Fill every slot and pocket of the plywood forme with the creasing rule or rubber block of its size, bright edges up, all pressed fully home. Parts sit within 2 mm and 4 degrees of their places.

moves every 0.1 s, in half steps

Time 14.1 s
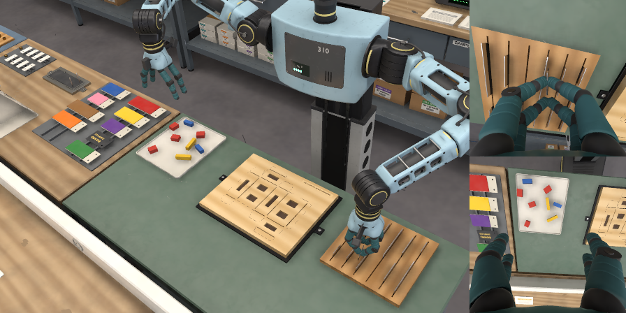C543 R422708558500600500582500443112t519434631i519566631m481566631r481434631e441659632 L555765443500600501411500545000t519505630i519494631m481496630r481505630e622686472

L418496598504458499500
L416498600504458499500
L416500600504458501500
L416500600504456501500
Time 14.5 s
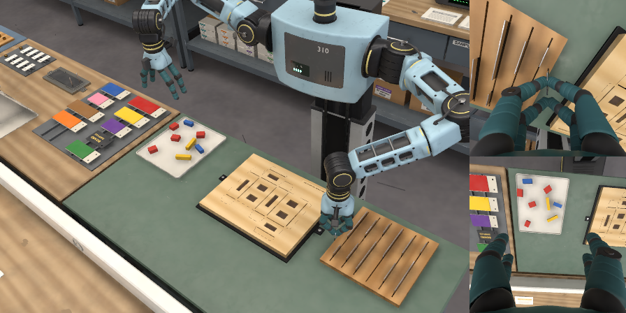C543 R421709558500600500582500443112t519434631i519566631m481566631r481434631e441659632 L539765460501600503402500521000t519505630i519494631m481496630r481505630e612684468

L416500600504456501500e423492481
L418498600504458501500
L418498598504458501500
L418498600504458501500
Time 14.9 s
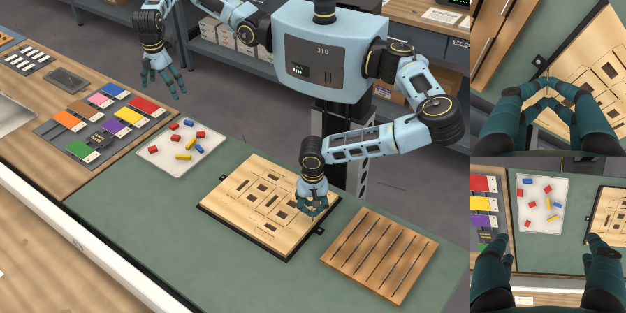C543 R421709558500600500582500443112t519434631i519566631m481566631r481434631e441659632 L525765478500600505400500495000t519505630i519494631m481496630r481505630e598683465

L416498600504456501500
L416498598504458501500
L416498598504458501500
L418500600505458503500
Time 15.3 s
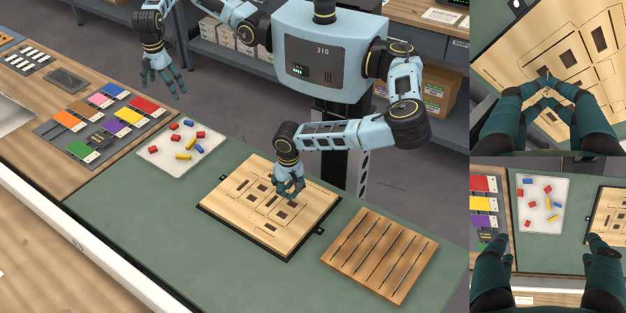C543 R421709558500600500582500443112t519434631i519566631m481566631r481434631e441659632 L510765496498600506405500469000t519505630i519494631m481496630r481505630e580684466

L418498598503456504500
L418498598503456504500t500478487i500535474e400506532
L418498598503458504500e400506540
L420498598503458504500
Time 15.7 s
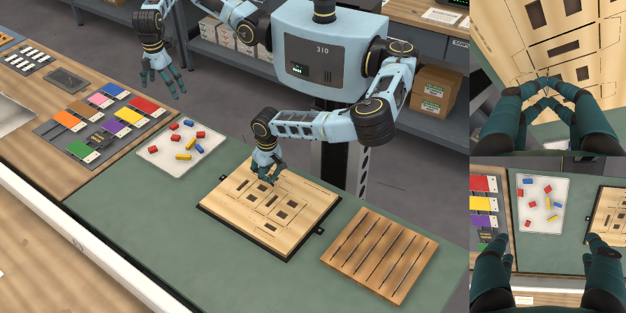C543 R421709558500600500582500443112t519434631i519566631m481566631r481434631e441659632 L497765511496600507414500448000t519505630i519494631m481496630r481505630e562686471

L428498586503458504500
L442498571503458504500
L458506550503464504500
L473512533503472504500
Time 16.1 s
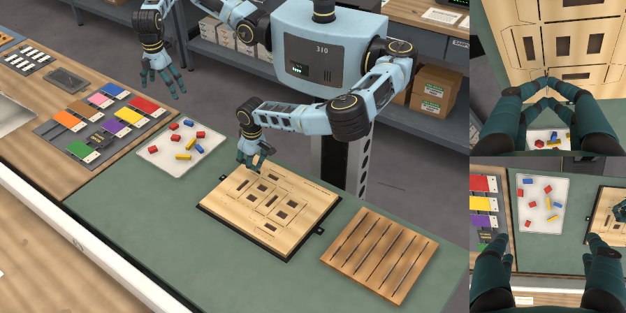C543 R421709559500600500582500443112t519434631i519566631m481566631r481434631e441659632 L485766525493600507431500427000t519505630i519494631m481496630r481505630e549688479

L487512517501482504500
hold
hold
hold
hold
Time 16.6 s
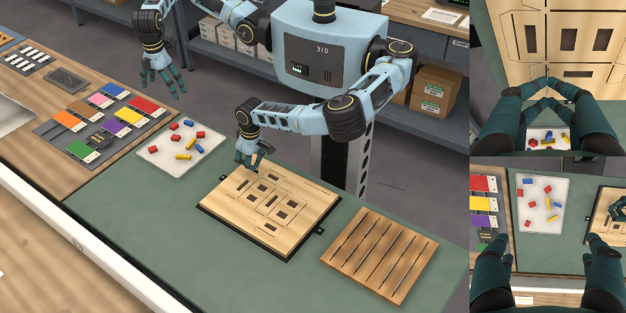C543 R421709558500600500582500443112t519434631i519566631m481566631r481434631e441659632 L483767527492599506435499424000t519505630i519494631m481496630r481505630e547689480

hold
L504498499
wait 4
L504504501
L503508504
L503512506
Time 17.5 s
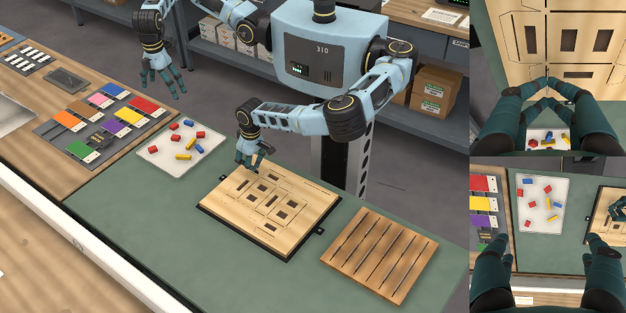C543 R421709558500600500582500443112t519434631i519566631m481566631r481434631e441659632 L483767527492599506435499424000t519505630i519494631m481496630r481505630e547689480

L503512506
L503512506
L503510506
L503508504
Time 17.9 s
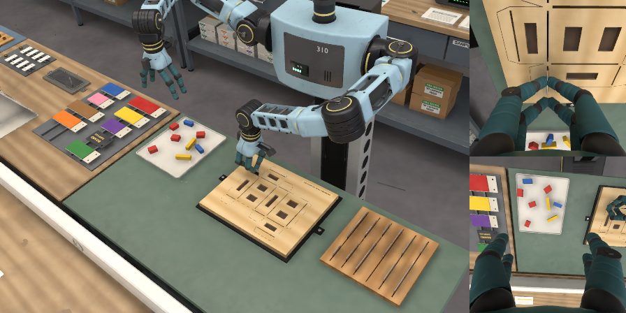C543 R421709558500600500582500443112t519434631i519566631m481566631r481434631e441659632 L483770528492599506435500424000t519505630i519494631m481496630r481505630e547690481

L505504503
L507502505
L507502503
hold
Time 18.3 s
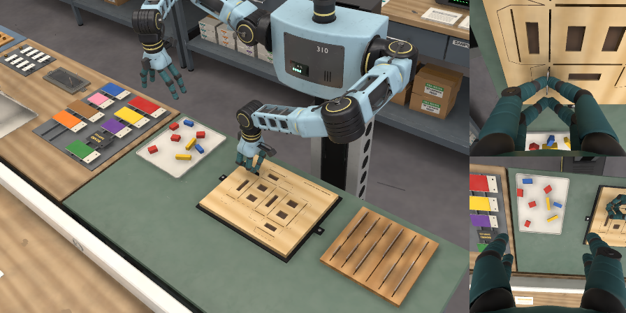C543 R421709558500600500582500443112t519434631i519566631m481566631r481434631e441659632 L484771528491599506435499424000t519505630i519494631m481496630r481505630e547691481

L504502497
L501500496
L503500495
L506502497t500479488i500536473
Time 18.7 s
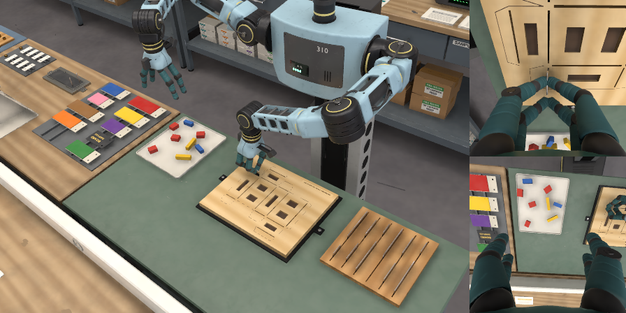C543 R421709558500600500582500443112t519434631i519566631m481566631r481434631e441659632 L484771527492599506435499424000t519505630i519494631m481496630r481505630e547691481

L506504501498500498500
L502506502495500495500
L500510502492500491500
L499510504492500489500
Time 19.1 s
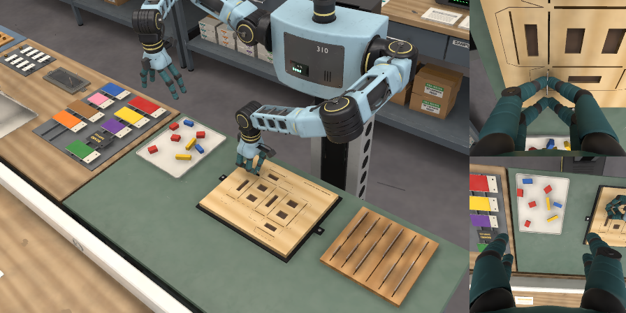C543 R421709558500600500582500443112t519434631i519566631m481566631r481434631e441659632 L484772528494600504435499424000t518505630i519494631m481496630r481505630e545691482

hold
L502502502
hold
hold
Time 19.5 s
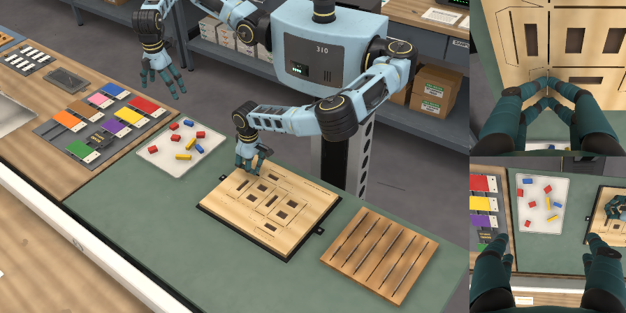C543 R421709558500600500582500443112t519434631i519566631m481566631r481434631e441659632 L483773528498600502435500424000t519505630i519494631m481496630r481505630e543691484

L504500501t500489495i500520489m500517490r500483491
Lt501500500i500499500m500501500r500501500
Lt500502500i500498500m500498500r500502500
Lt500504500i500496500m500496500r500504500
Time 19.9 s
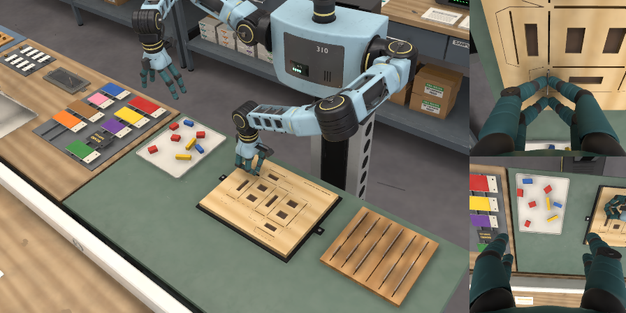C543 R421709558500600500582500443112t519434631i519566631m481566631r481434631e441659632 L484773528497600502435500424000t519507631i519492632m481494631r481508631e543691484

Lt500509500i500491500m500491500r500507500
Lt500510500i500491499m500491500
Lt500507500i500494499r500506500
Lt500502500m500496500
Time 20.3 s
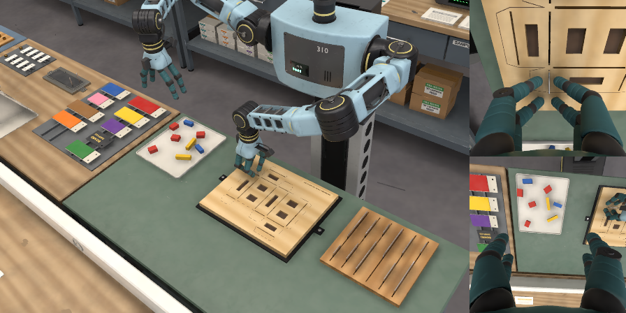C543 R421709558500600500582500443112t519434631i519566631m481566631r481434631e441659632 L484773528497600502435500424015t519516631i519485631m481487631r481513631e543692484

Lr500502500
Lt500499500
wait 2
L498484500496500499500
L494472499493498497500
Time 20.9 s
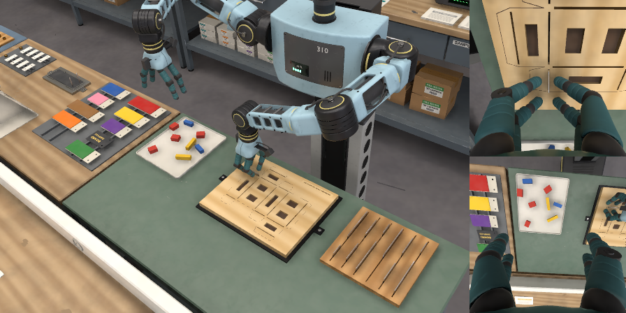C543 R421709558500600500582500443112t519434631i519566631m481566631r481434631e441659632 L483772528498600501435499424017t519516631i519484631m481484631r481516631e543691484

L486474490492498499500
L485486482491498504500
L489500484493500505500
L494510491
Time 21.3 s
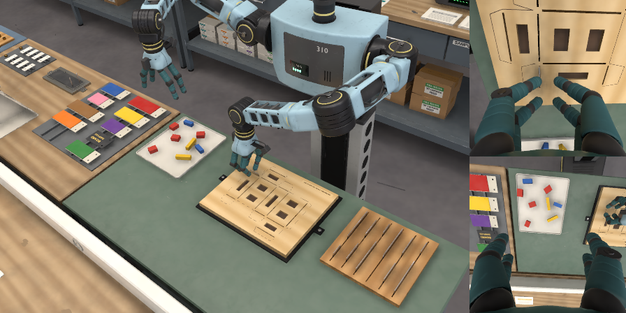C543 R421709558500600500582500443112t519434631i519566631m481566631r481434631e441659632 L481770525497600496436495423017t519516631i519484630m481484631r481516631e542689486

L500514498
L502516502
hold
Li500500501
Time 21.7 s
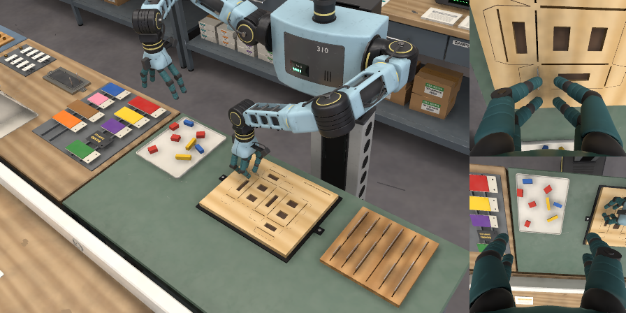C543 R421709559500600500582500443112t519434631i519566631m481566631r481434631e441659632 L480772525496600496436494423016t519516631i519484630m481484631r481516631e541690486

hold
Li500499502
hold
L504502497500502502500i500498501
L508490490500508502500t500496499i500505499m500507498r500494499
L517476481500516500500t500490496i500513495m500515494r500486495
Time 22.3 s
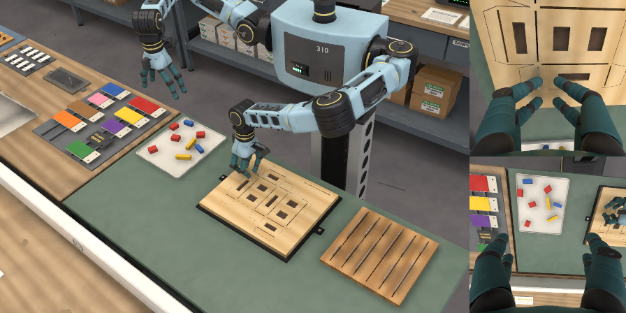C543 R421709559500600500582500443112t519434631i519566631m481566631r481434631e441659632 L481771525496600496435494424015t519516631i519484631m481485631r481515630e542690486

L532468464500528500500t500486494i500522490m500522490r500479491
L546470449500538500500t500489495i500518491m500517492
L561480432502544500500t500507504i500491504m500491504r500508504
L569490423502546498500t500507504
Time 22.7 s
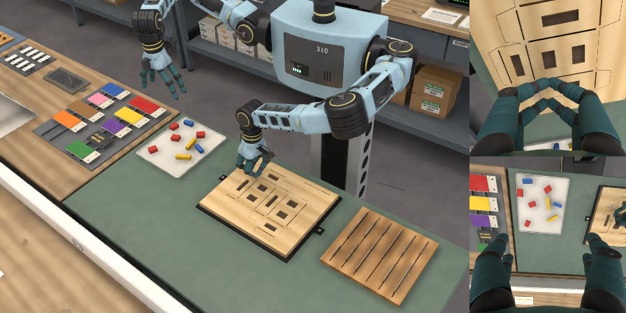C543 R421709558500600500582500443112t519434631i519566631m481566631r481434631e441659632 L487766517495600497421494439000t519508628i519495627m481494628r481507628e550686478

L574498416502546498500r500508503
L576500413499546496500
L576500413499546496500t500501500e589484462
L576500413500546498500e586482470
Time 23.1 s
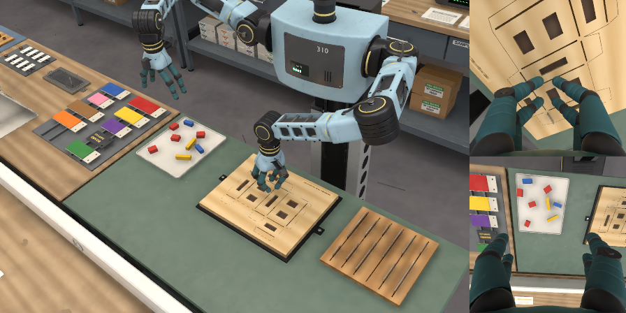C543 R421709558500600500582500443112t519434631i519566631m481566631r481434631e441659633 L500766501496600498407495464012t519514631i519486631m481486631r481514631e566684469

L576500415500546498500e591488474
L576498413500546498500e592496480
L574498414499546496500e587494486
L576502413499546496500
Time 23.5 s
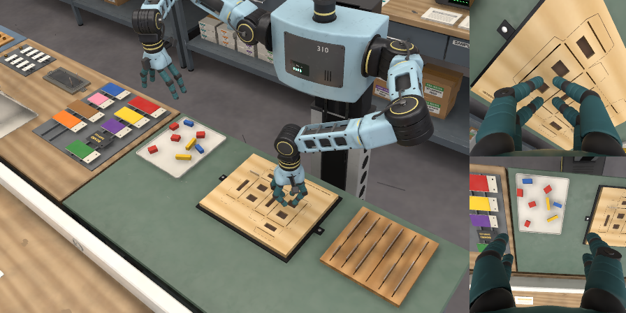C543 R421709558500600500582500443112t519434631i519566631m481566631r481434631e441659633 L513766486496600500400496491013t519514631i519486631m481486631r481515631e583682465

L574500414498546498500
L576500413498546498500
L574498414498546498500
L576500415499546496500
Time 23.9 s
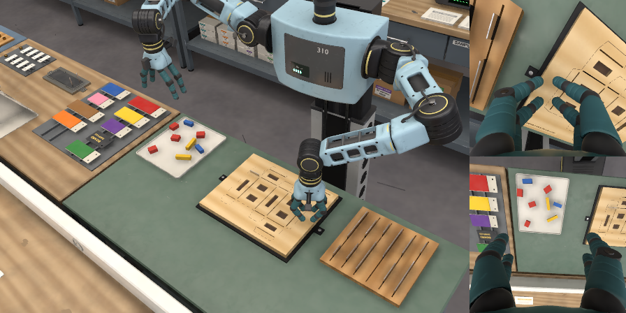C543 R421709558500600500582500443112t519434631i519566631m481566631r481434631e441659632 L525766470497600500402497519013t519514631i519486631m481486631r481515631e598682465

L574500416499546496500
L574500416498546498500e559502512
L566500425498548498500e549498512
L554500440498546498500
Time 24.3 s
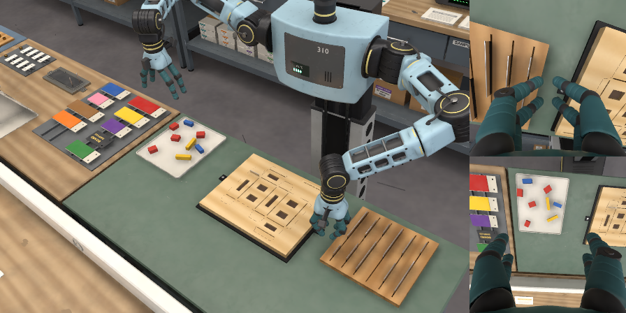C543 R421708558500600500582500443112t519434631i519566631m481566631r481434631e441659632 L538766455498600500411498546013t519514631i519486631m481486631r481515631e609683467

L539504458498540498500
L525508471498530498500
L514508485498518498500
hold
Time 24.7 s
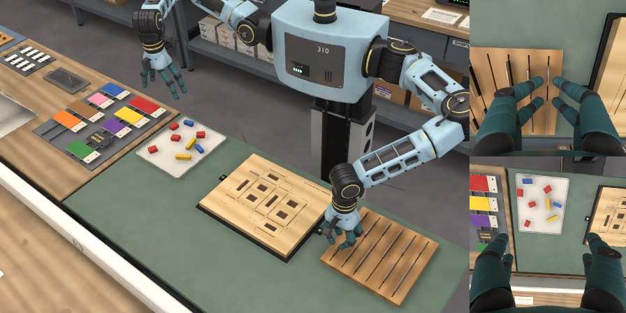C543 R421709558500600500582500443112t519434631i519566631m481566631r481434631e441659632 L543768449499600500422499563013t519514631i519486631m481486631r481515631e612683468

hold
hold
L502498502500500500500
hold
L500506502
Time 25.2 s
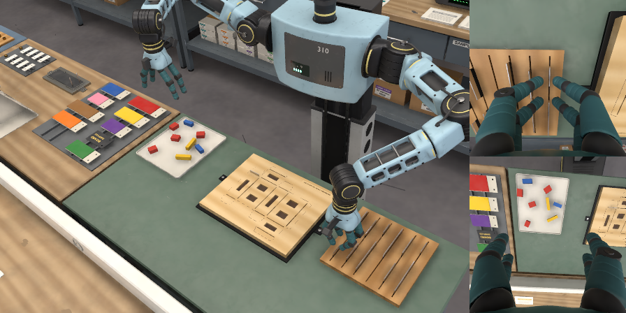C543 R421709558500600500582500443112t519434631i519566631m481566631r481434631e441659632 L544768449499600500423500564013t519514631i519486631m481486631r481515631e612683468

L498520502
L498532502
L500534502
L502528502
